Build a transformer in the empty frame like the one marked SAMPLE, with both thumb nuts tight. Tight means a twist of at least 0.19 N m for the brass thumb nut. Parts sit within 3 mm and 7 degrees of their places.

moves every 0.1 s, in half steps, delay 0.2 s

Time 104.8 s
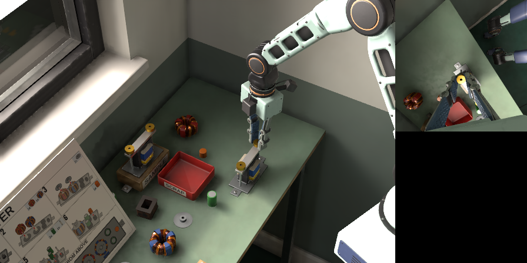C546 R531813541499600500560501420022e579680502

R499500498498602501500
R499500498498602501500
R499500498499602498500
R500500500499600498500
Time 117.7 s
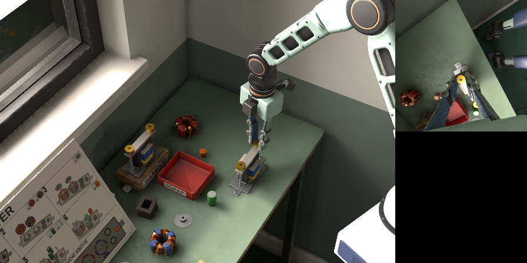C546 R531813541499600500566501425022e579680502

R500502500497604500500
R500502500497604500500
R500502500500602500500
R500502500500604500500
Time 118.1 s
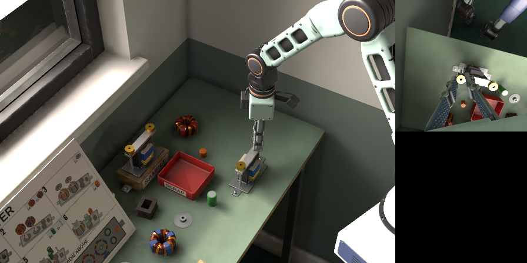C546 R531813541499600500484500401022e574680498

R500502500499602498500
R500502500499604498500
R500502500500602500500e472506474
R500502500500602500500
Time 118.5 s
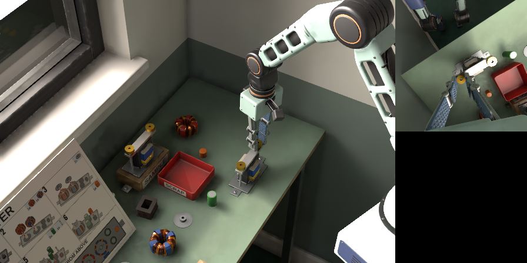C546 R531813541499600501418500442022e569680493

R500502500500604500500
R500502500500602500500
R500502500500602500500
R500502500500604500500
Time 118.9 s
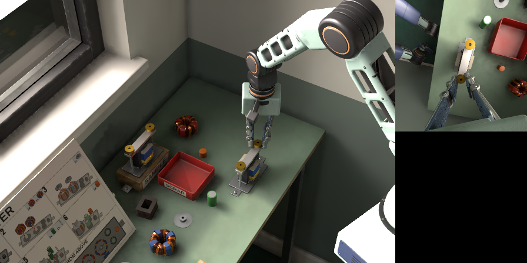C546 R531813541499600501400499507022e564682488

R500502500500602500500
R500502500500600500500
R500502500500580500500
R500502500500556500500
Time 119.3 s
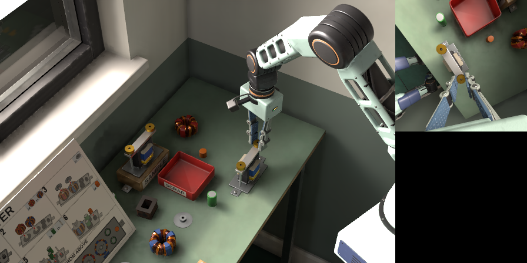C546 R531813541499600501442499581022e558683483

R500502500500546500500
R500502500497544500500
R500502500497544500500
R500502500500542500500
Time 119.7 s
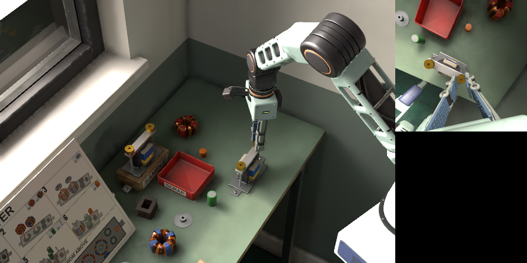C546 R531813541499600501488499599022e555685479

R500502500500526500500
hold
hold
R500502500500518500500
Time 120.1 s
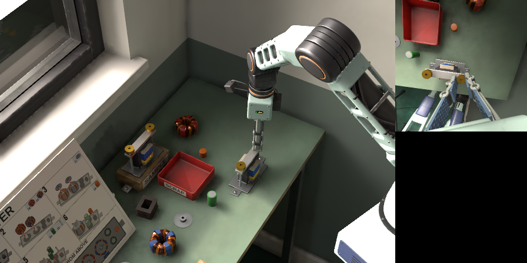C546 R531813541499600500515500599022e553687478

R500502500500536500500
R500502500500542500500
R500502500500542500500
R500502500500542500500
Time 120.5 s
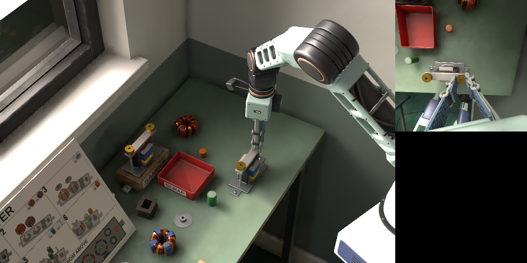C546 R531813541499600500526500597022e552687477

R500502500500540500500e482512486
R500502500500524500500
R500502500500508500500
hold
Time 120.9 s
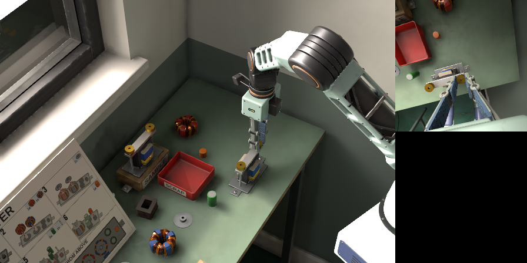C546 R531813541499600500558500582022e549689474

hold
R500502500500516500500
R500502500500532500500
R500502500500538500500
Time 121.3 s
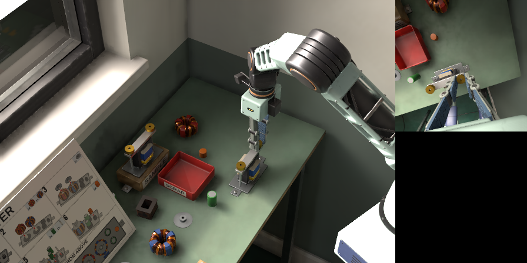C546 R531813541499600500562500578022e548689474

R500502500500536500500
R500502500500524500500
hold
hold
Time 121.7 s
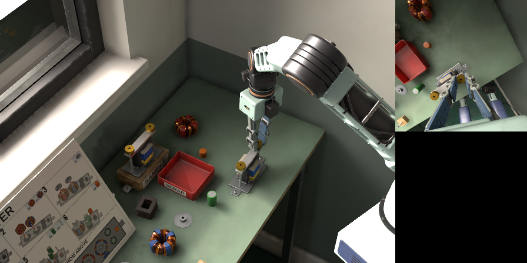C546 R531813541499600500580500561022e546691472

R500502500500502500515
R500502500500502500511
hold
hold
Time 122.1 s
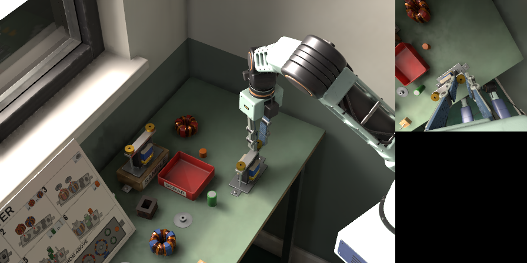C546 R531814541499600500581500559028e546691472

R500498500
R500488500500498500500
R500474500500494500500
R498466497500480500500
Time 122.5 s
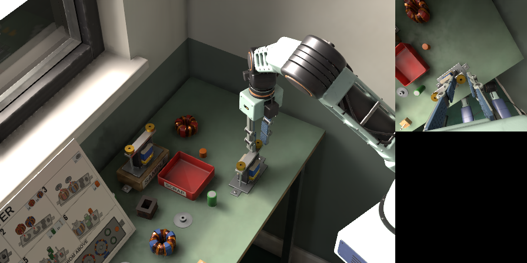C546 R531813541499600500581500559034e546691472

R494464492499464498500
R492468486499448498500
R489476483500440500500
R488482481500436500500
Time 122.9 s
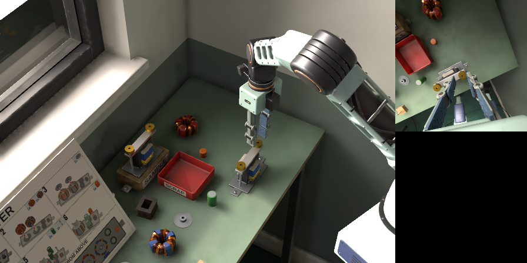C546 R530807540499600500571500570034e550687470

R487488480500438500500
R486492478500438500500
R487494477500438500500
R487496480500438500500
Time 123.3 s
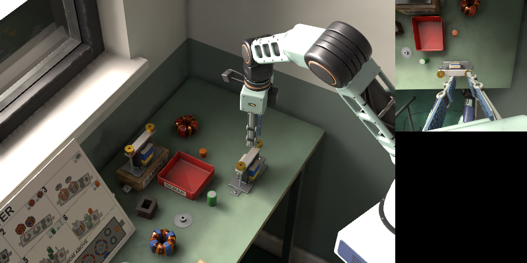C546 R528803536500600500531500595034e556682469

R487498480500438500500
R486502478500438500500
R486504478500438500500
R487504480500438500500
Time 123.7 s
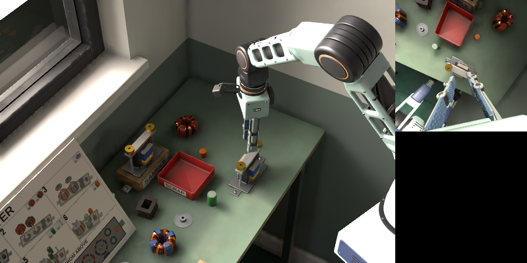C546 R524802531500600501477499597034e560679470

R486506478500436500500
R487508480500438500500
R487512480500438500500
R488514481499442498500
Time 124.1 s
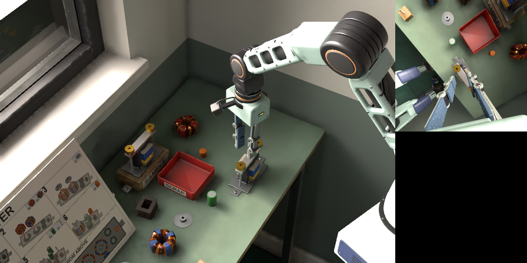C546 R521803526500600501439499579034e562678471

R490516485499448498500
R493516488498456501500
R497516492498466501500
R498518497500478500500
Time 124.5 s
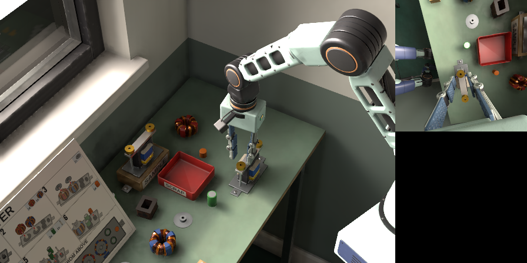C546 R519806522500600501409500541034e562678472

R499520498500490500500
R500520500500496500500
R500520500
R500516500
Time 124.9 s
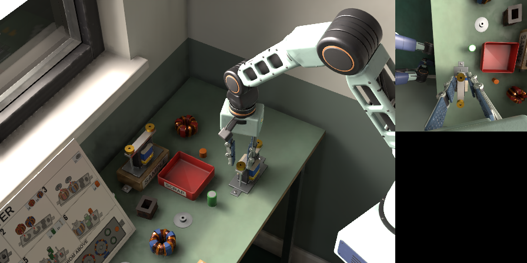C546 R518810521500600501404500528034e561679474

R500512500501500502479
hold
hold
hold
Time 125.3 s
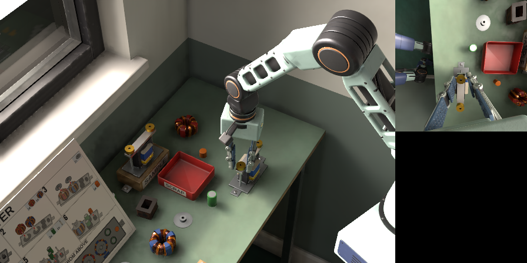C546 R518813521500600501404500528032e559681475

hold
hold
R498500501500532500500e490506487
R498500501500562500500
R498500501500572500500
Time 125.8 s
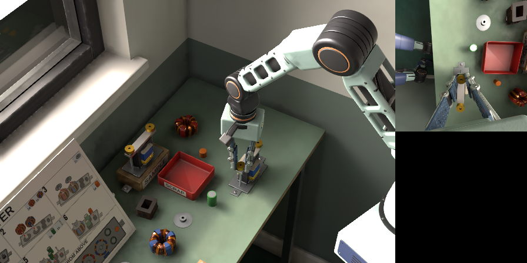C546 R518814521500600501404499528022e559681475

R500500500500572500500
R500500500500564500500
R500500500500550500500
R500500500500548500500
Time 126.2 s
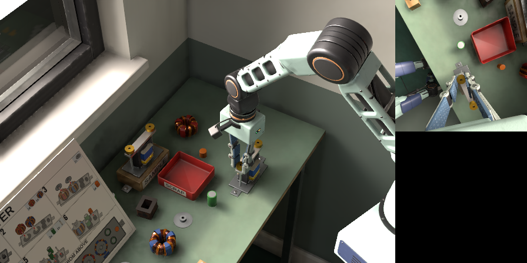C546 R518814521500600501429499571022e556682471

R500500500500546500500
R500500500500546500500
R500500500500544500500
R500498500500526500500
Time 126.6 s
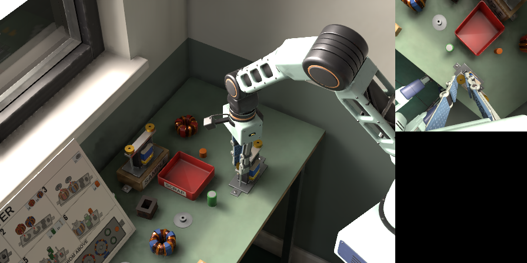C546 R518814521500600500460499592022e554683468

R500498500500510500500
hold
hold
hold
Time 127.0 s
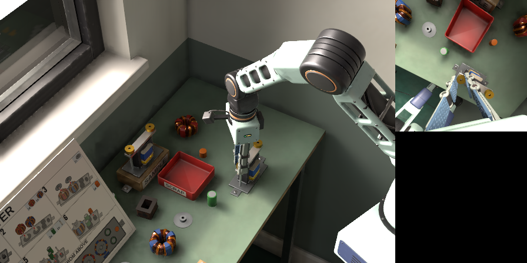C546 R518814521500600500479500598022e553684467

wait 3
R500496500500516500500
R500496500500532500500
R500496500500538500500
R500496500500536500500
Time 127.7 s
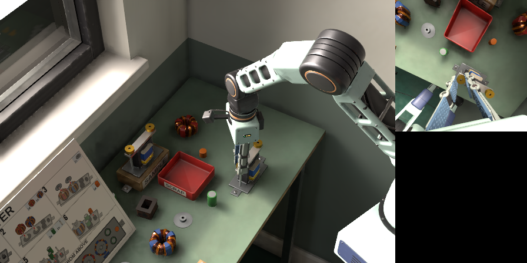C546 R518814521500600500483500599022e553684466

R500496500500524500500
hold
hold
hold
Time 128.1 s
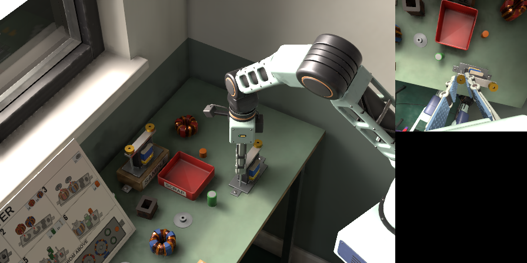C546 R518814522500600500506500600023e551685465

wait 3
R500494500
hold
hold
R500494500500518500500
R500494500501534502500
R500494500501538502500
R500494500500536500500e491508482
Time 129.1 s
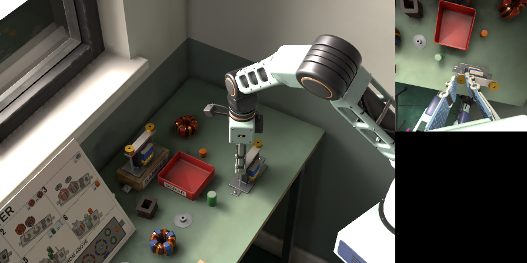C546 R518814522500600500508500600023e551686464

R502494499499524498500
hold
hold
R502494499500518500500
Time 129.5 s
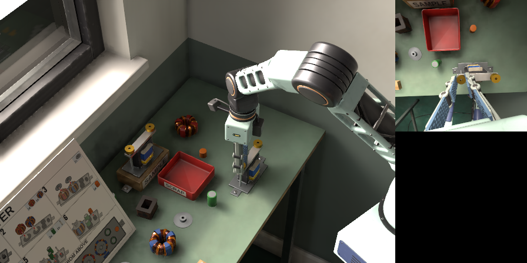C546 R518814522499600500534500594024e549687462

R502494499500536500500
R500494500500542500500
R499494498500540500500
R497494500501524502500
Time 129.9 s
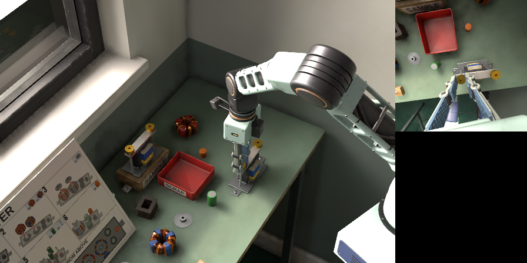C546 R518814522500600500547500588024e548688461

hold
R500494500500500500500
hold
hold
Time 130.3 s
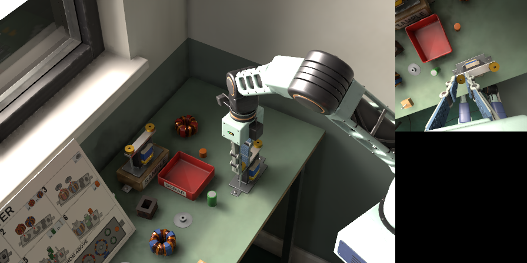C546 R518814521499600500563500577022e547689459

R500494500500486500515
R500494500500468500509
R500494500500446500500
R502500499500430500500
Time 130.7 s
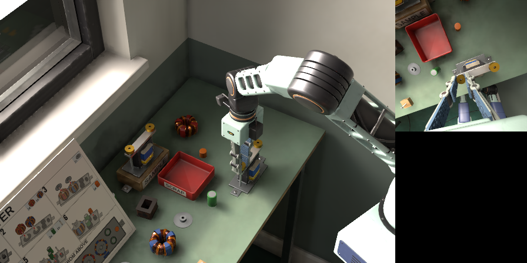C546 R518814521500600500561500579024e547689459

R499502498500424500500
R500500500500426500481
R500500500500450500500
R502500499500472500500
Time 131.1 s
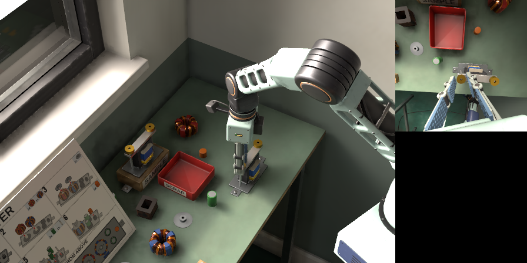C546 R518813522500600501523499597032e551686463

R502500499500488500500
R500500500
hold
hold
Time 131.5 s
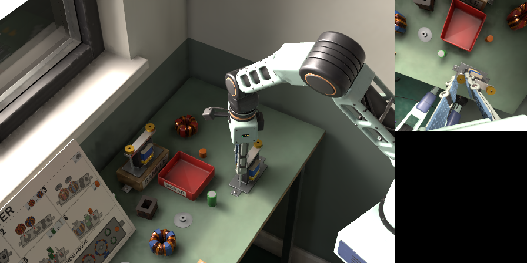C546 R518813521499600501490499600023e553684465

hold
hold
R500502500
R500504500
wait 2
R500504500500518500500
R500504500500536500500
R500504500500544500500
R500504500500546500500
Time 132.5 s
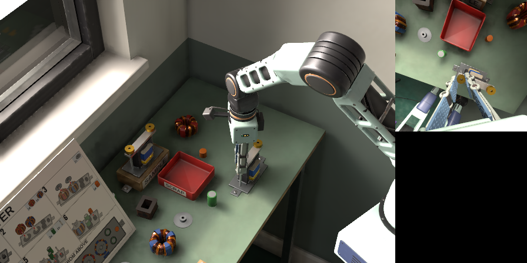C546 R518813521499600501491499600023e552685465

R500502500500546500500
R500502500500542500500
R502502499500526500500
hold
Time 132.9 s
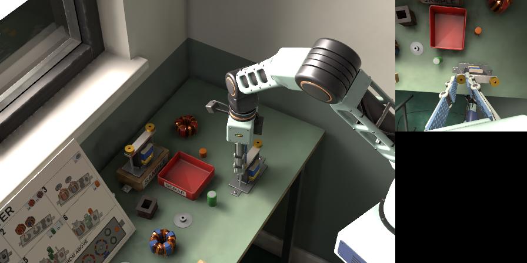C546 R518813522499600501527500596024e550686463

hold
R500502500499520498500
R500502500499538498500
R500502500500542500500
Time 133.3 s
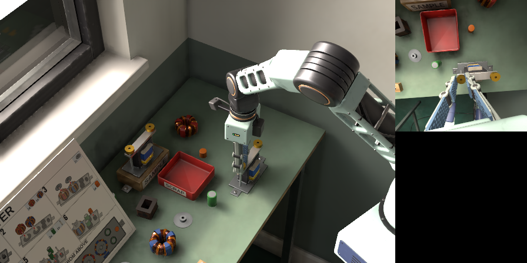C546 R518813522499600501538500593024e550687462

R500500500501540502500e487512480
R500500500502526499500
hold
R500500500500502500500
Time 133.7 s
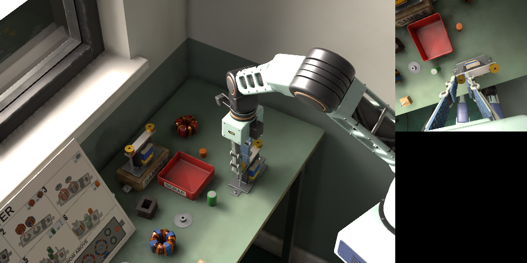C546 R518814521499600500563501577023e547689459

hold
hold
R500500500500514500500
R500500500500526500500
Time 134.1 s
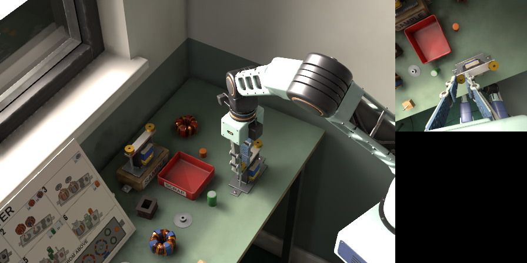C546 R518814521500600501566500575022e547690458

R498500501500532500500
R498500501500532500500
R498500501500522500500
hold
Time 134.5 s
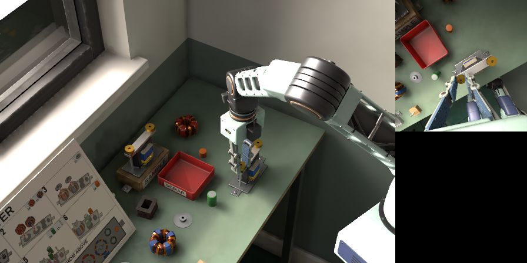C546 R518814521500600500576500565023e546691457

hold
R500498500501486502515
R500498500501470502507
R500498500500450500500
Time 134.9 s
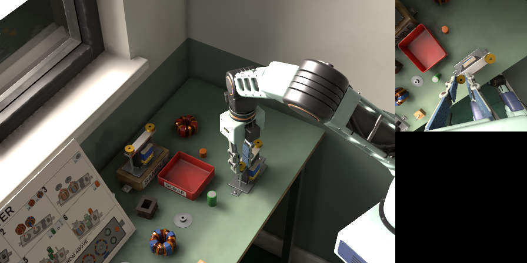C546 R518814522500600500581500559023e545692456

R500500500499432498500
R500500500500424500500
R500500500500426500482
R502500499500448500500
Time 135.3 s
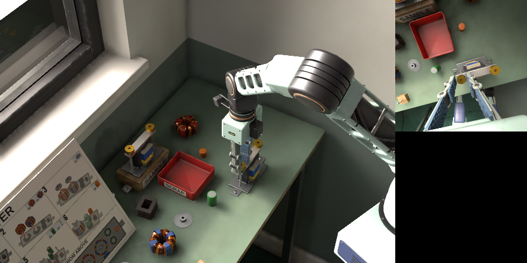C546 R518813522500600501549500587031e548689459

R500500500500470500500
hold
hold
R500500500500518500500
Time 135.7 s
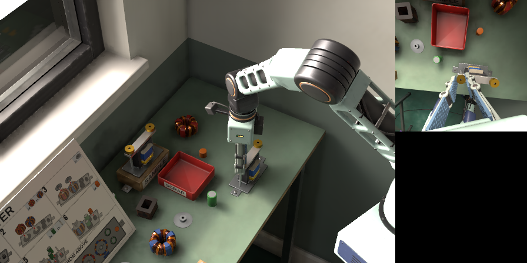C546 R518814521500600501517499598024e550686463

R500500500500536500500
R500500500500544500500
R500498500500544500500
R500498500500544500500
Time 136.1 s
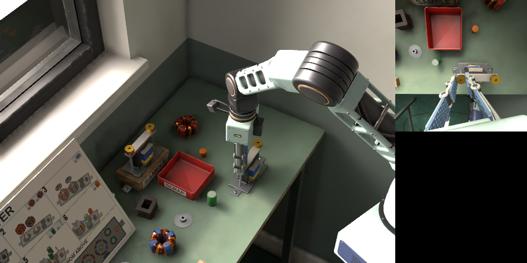C546 R518814522500600501529500596024e550687462

R500498500500540500500
R500498500500524500500
hold
hold
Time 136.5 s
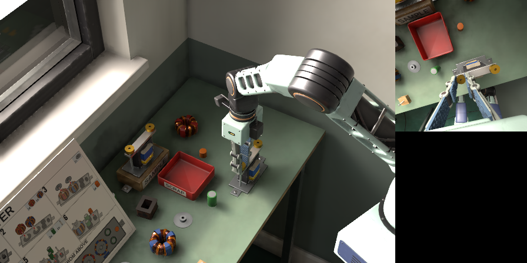C546 R518814522500600500558500581023e548689459

R500498500500500500500
hold
R500498500500492500514
R500498500500480500509
R500498500500460500500
R500500500500438500500
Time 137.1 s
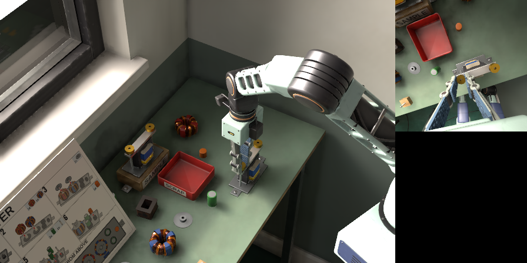C546 R518814522500600500560500580023e547689459

R499500498500426500500
R500500500500424500500
R500500500500434500481
R500500500500460500500
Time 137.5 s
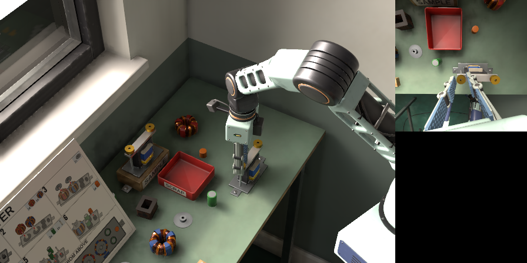C546 R518814522500600500522500598032e550686463

R502500499500480500500
hold
R500498500
hold
